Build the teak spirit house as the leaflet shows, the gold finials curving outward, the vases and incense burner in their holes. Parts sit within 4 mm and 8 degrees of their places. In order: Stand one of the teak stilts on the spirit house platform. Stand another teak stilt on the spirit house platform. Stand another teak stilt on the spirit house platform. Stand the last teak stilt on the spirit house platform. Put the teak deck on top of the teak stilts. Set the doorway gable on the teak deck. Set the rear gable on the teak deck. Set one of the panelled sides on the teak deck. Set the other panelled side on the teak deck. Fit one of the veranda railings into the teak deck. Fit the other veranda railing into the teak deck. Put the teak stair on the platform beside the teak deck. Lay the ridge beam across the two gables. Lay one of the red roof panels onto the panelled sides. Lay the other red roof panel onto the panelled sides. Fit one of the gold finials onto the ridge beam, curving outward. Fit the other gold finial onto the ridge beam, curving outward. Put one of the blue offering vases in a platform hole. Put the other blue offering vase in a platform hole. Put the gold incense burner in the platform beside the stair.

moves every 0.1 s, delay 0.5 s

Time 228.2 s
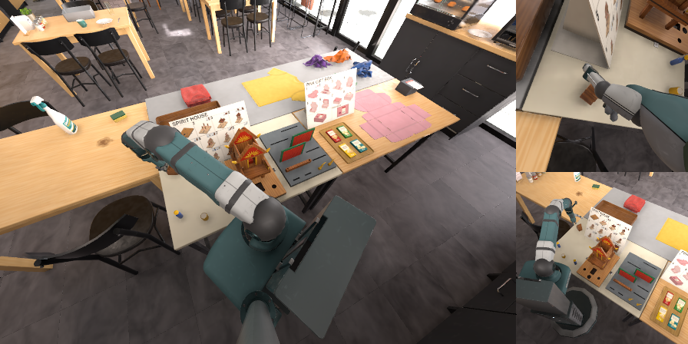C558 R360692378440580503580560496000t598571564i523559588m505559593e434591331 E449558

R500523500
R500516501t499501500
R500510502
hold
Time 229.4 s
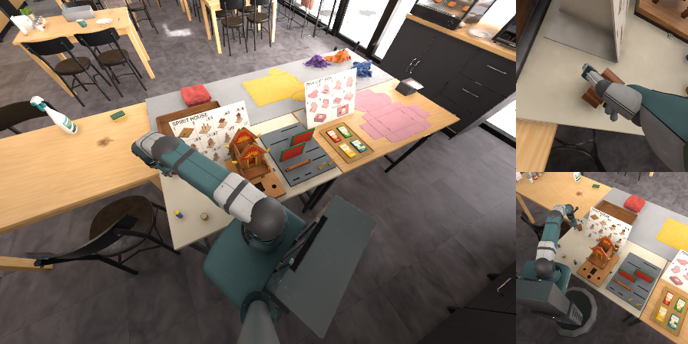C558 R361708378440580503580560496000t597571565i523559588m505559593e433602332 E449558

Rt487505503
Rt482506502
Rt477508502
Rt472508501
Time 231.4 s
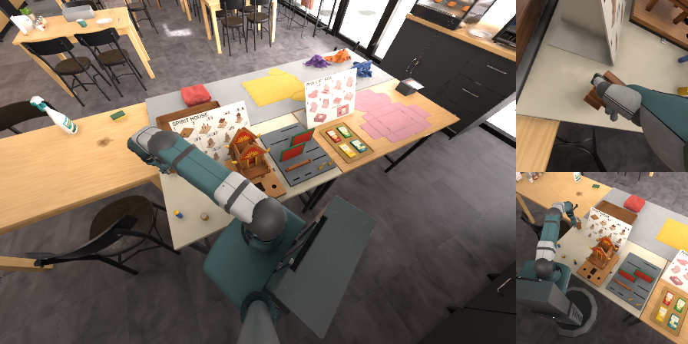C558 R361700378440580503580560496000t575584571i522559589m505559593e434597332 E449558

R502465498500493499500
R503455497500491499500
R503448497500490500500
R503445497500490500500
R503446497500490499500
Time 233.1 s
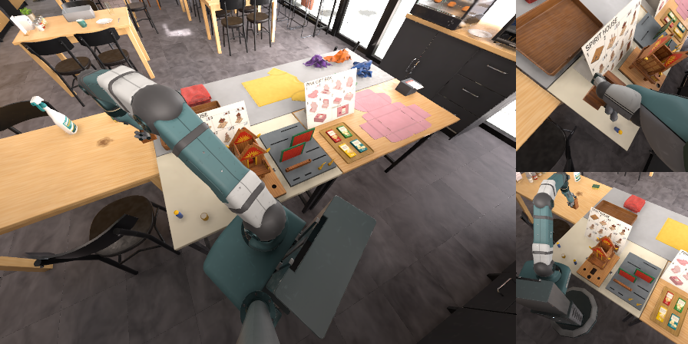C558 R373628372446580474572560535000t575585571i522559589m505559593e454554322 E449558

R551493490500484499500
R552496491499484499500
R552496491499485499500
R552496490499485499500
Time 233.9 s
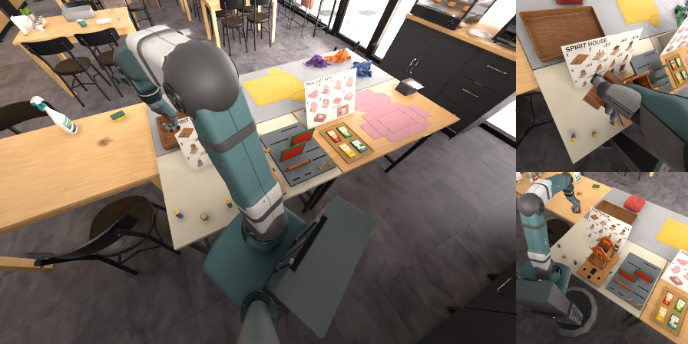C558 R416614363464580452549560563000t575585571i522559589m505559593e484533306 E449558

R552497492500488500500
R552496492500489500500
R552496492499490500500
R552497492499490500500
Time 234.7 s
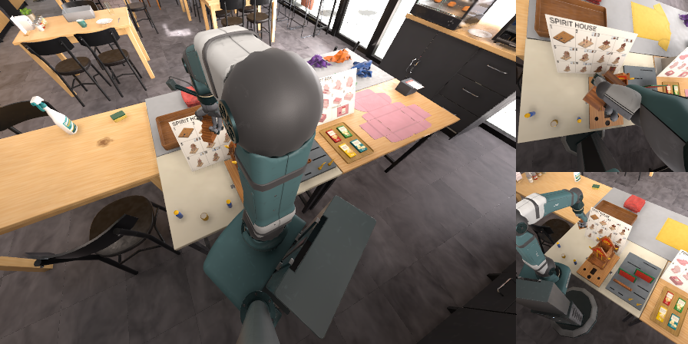C557 R463611355484579441522561576000t575585571i522559589m505559593e504528285 E449558

R546519493500495500500
R541529494500495500500
R532538496500494500500
R524545498500494500500
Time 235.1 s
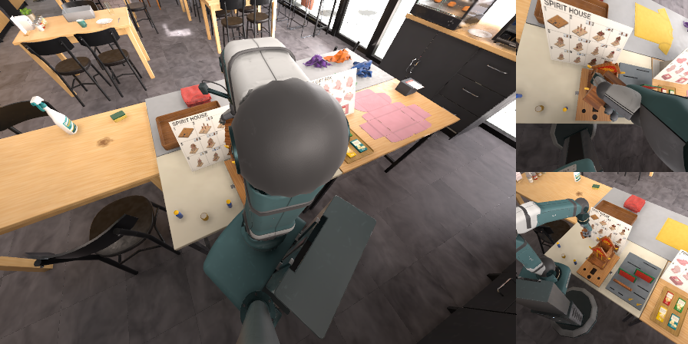C557 R486612351491579440513561578000t575585571i522559589m505559593e505529275 E449558

R516550500500493500500
R510553502500492500500
R506555503501491500500
R504555504501490500500
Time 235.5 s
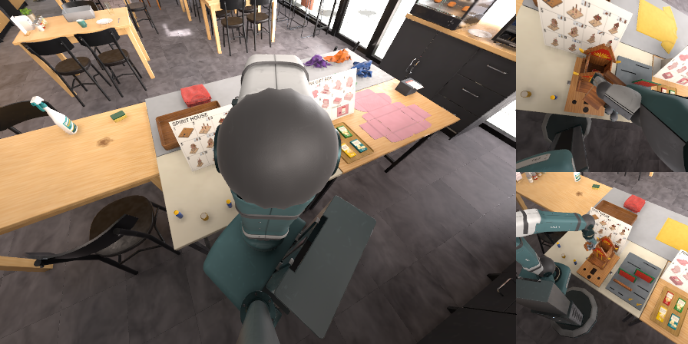C557 R505626348496579438505562578000t575585571i522559589m505560593e503528277 E449558

R503554504501489500500
R502554504501489500500
R502555505502490500500
R502554505502490500500
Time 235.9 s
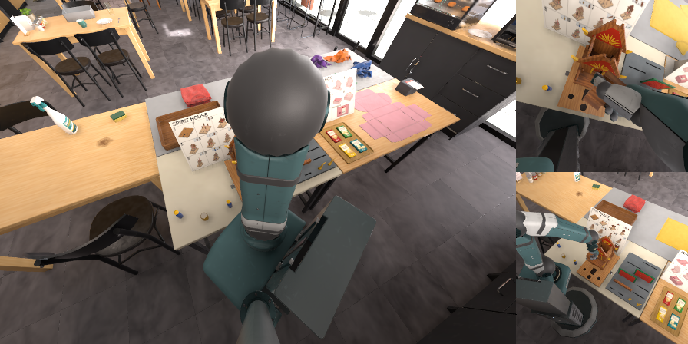C558 R510646348502578437497563578000t575585571i522559589m505560593e505528293 E449558

R502550505501490500500
R502544504501491500500
R502533502501494500500
R501522501501497500500
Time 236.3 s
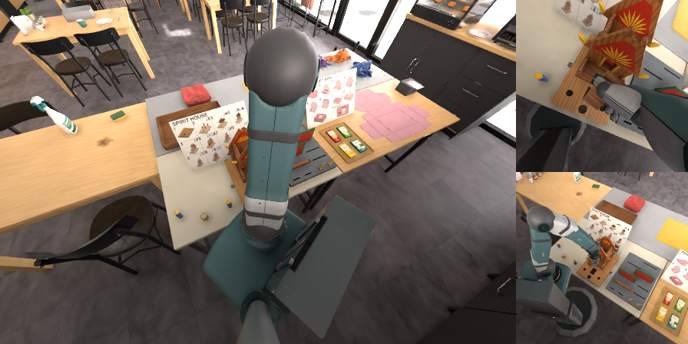C558 R511670350512578439484562576000t575585571i522559589m505560593e508534317 E449558

R500512501501498500500
R500506501
hold
hold
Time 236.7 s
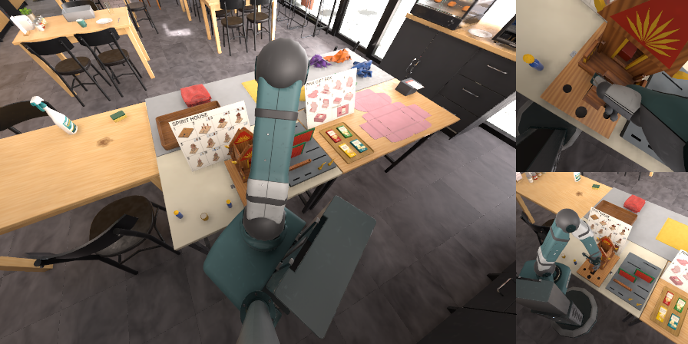C558 R513689351519578441474562574000t575585571i522559589m505560593e510545337 E449558

hold
R500500500
hold
hold
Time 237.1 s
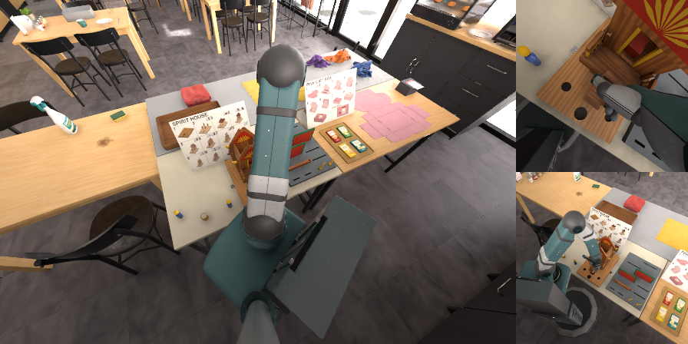C558 R513693351520578441473562574000t575585571i522559589m505560593e511548340 E449558

hold
R500502500502500500500
R500506499504500500500
R499509498505500499500
R499511498506500499500
R499512498507500499500
R499511498506500499500
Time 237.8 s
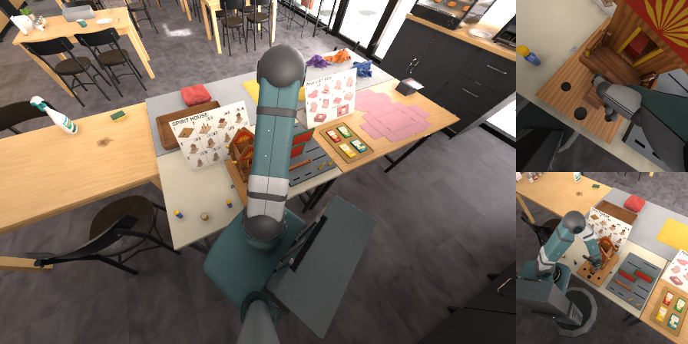C558 R513693351520580443473560575000t575585571i522559589m505560593e511548341 E449558

R499508499
R499506500
R499504500
R500502500
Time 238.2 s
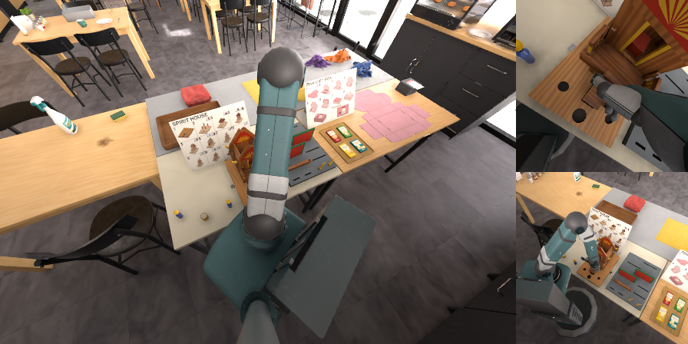C558 R513698351521584449473555579000t575585571i522559589m505560593e511551344 E449558

R500501499
R500500498
R501500498
R501500499499501500500
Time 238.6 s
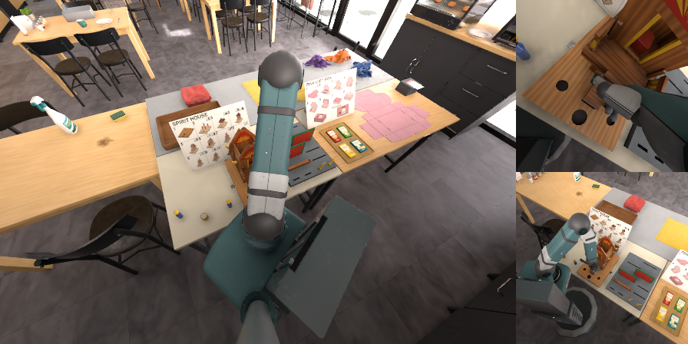C558 R512701351522585452474553581000t575585571i522559589m505560593e511553346 E449558

R500501501496501501500
R500502503493500501500
R501503504493499501500
R501502504494499501500
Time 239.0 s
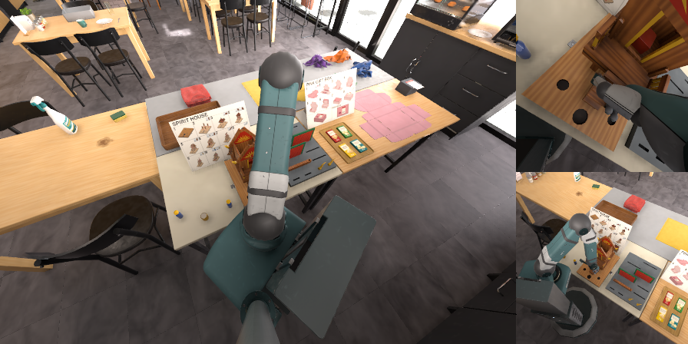C558 R513701350521585452474553581000t575585571i522559589m505560593e512553346 E449558

hold
hold
hold
hold
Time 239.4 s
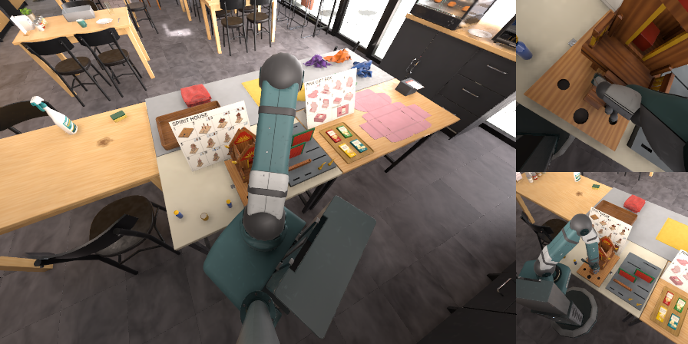C558 R513702351521581445473559576000t575585571i522560589m505560593e512555348 E449558

R500502501
R500504501
R500505501
R500505501
R500503500
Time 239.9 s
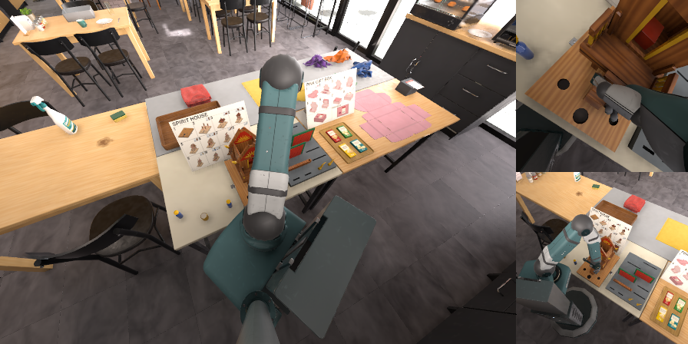C558 R513702351520579443473561574000t575585571i522560589m505560593e512556348 E449558

hold
hold
Rt521490490
Rt527485488
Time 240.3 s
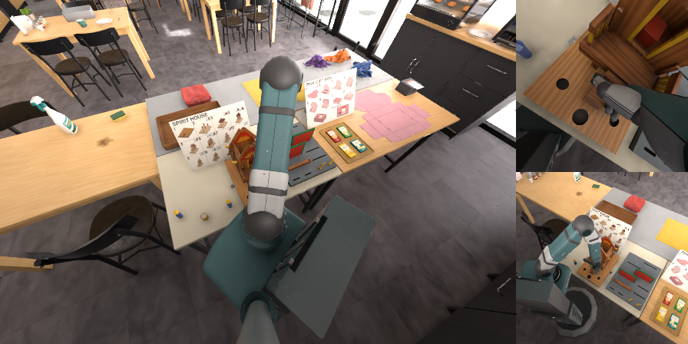C558 R513704352521579443472561574000t575585571i522559589m505560593e512558350 E449558

Rt526484487
Rt522482483
Rt510492493
Rt502498500
Rt497503505
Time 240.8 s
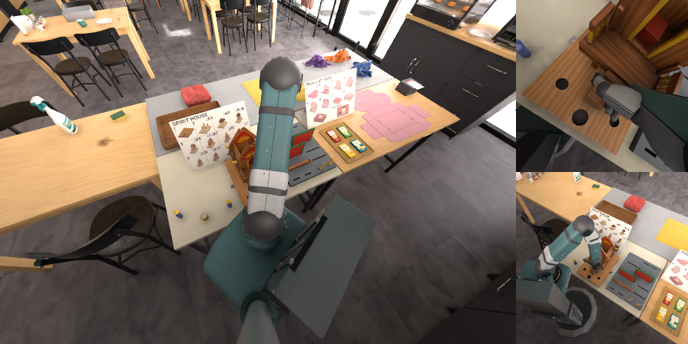C558 R513704352520579443473561575000t589579565i522559589m505560593e512558350 E449558

Rt496504504
hold
hold
hold
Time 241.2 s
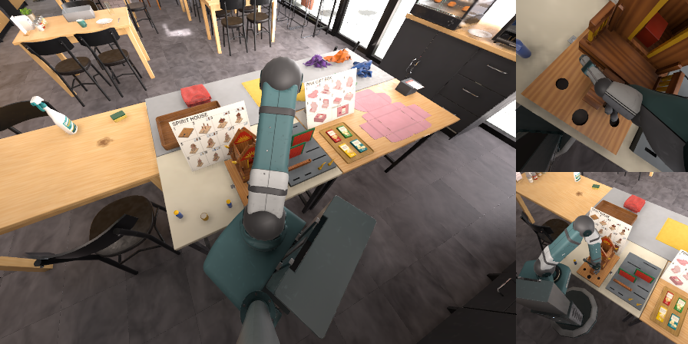C558 R513704352520579443473561575000t609564552i522559589m505560593e512558350 E449558

hold
R499500499t500499500
hold
hold
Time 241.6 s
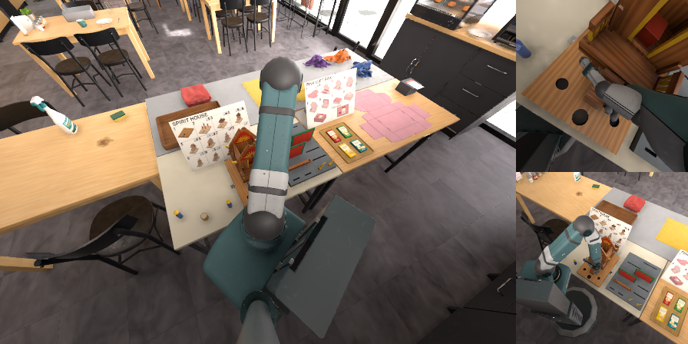C558 R513704352520579443473561575000t604569557i522559589m505560593e512558350 E449558

hold
R502499501t500501501
R504496501
R504489501
R503482501t499501501
R501476501t499500502
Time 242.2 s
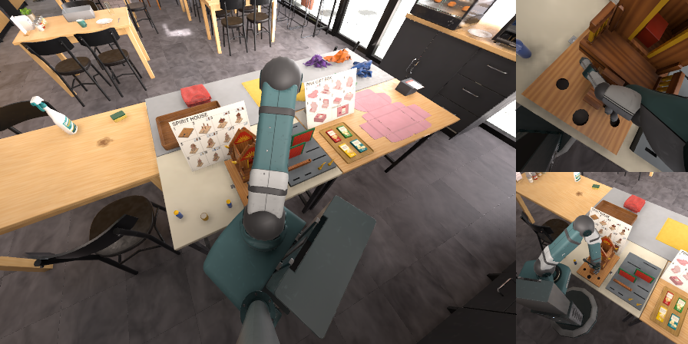C558 R513704351520579443473561575000t604568557i522559589m505560593e512558350 E449558

R500474500t499499503
R500479500499500500500t499499502
R500487500
R500494500t499501501
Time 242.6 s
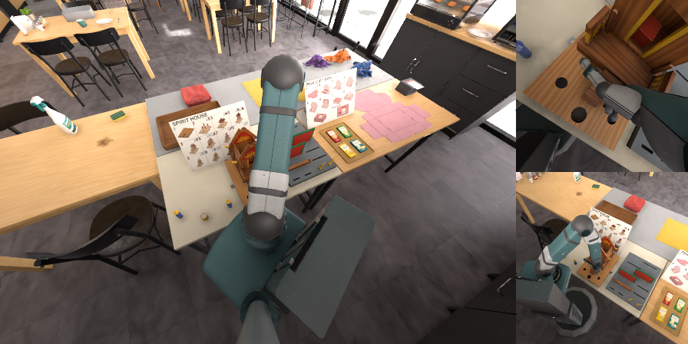C558 R514700352520579443473561575000t604569558i523559589m505560593e513554346 E449558

Rt498501501
hold
hold
Rt481516512i500509509m500511510
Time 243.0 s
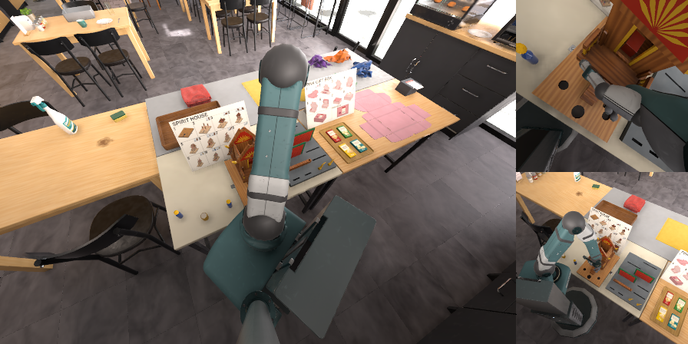C557 R514691352520579443473561574000t603568561i523559589m505560593e512547339 E449558

Rt469524515
Rt472521514i500509508m500510509
Ri500504503
Rt493503504
Rt492504502
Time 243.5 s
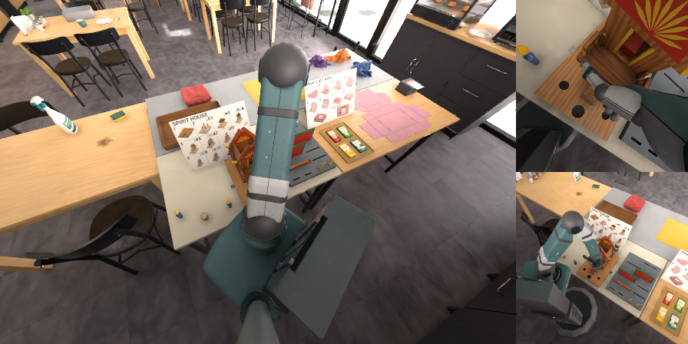C558 R514690352520579442473561574000t601570562i523559589m505560593e512546338 E449558

hold
hold
Rt503489506
Rt502491505
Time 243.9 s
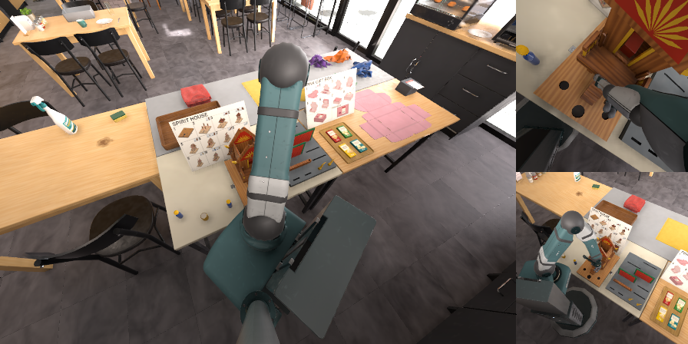C558 R514690352520579442473561574000t572592578i523569598m505571604e512546338 E449558

Rt512483507
Rt527465507
Rt526464506
Rt519464505
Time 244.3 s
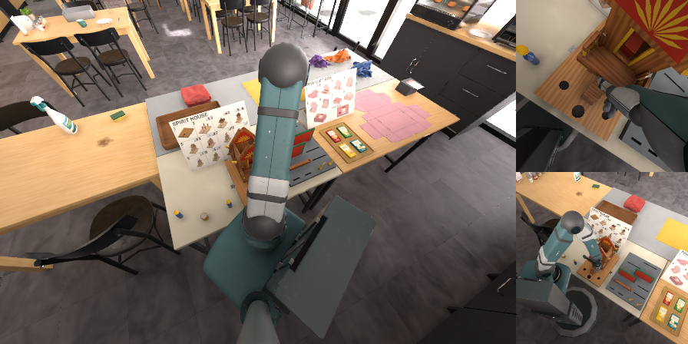C558 R514690352520579442473561574000t565595580i523569599m505571604e512546338 E449558

Rt507468505
Rt504469504
Rt499470505
Rt497470503
